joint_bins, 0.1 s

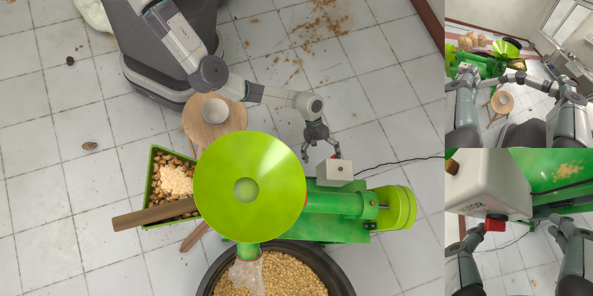R joints 80 23 -93 52 24 -55 -134, 877 -326 586, 59 -40 -70, -80 -38 -46, 102, tips 0 -61 145, 12 58 147, -12 59 147. L joints 92 35 -25 108 -72 75 -76, 487 31 1236, 13 -94 -30, -89 -24 39, 126, tips 0 75 145, 12 -74 147, -12 -74 147. Torso joints 106. Camera 646 -827 1817, -10 28 -96, 89 45 4

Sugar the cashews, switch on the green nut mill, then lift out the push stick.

127 132 128 134 127 126 129 203 128 128 128 128 128 128 128 128 128 128 128 128 128 128 128 128 255 128 128 128 128 128 128 128 128 128 128
